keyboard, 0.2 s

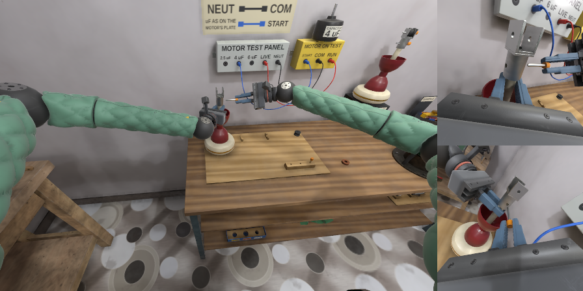R 91 362 724, -94 27 20, -8 -77 64, 12. L 6 399 717, 33 9 94, 94 0 -33, 21. Base. Head -6 41. Camera 666, 0 67 74, 100 0 0

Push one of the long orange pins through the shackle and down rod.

R> a9 f1 s1 x12 L> x10
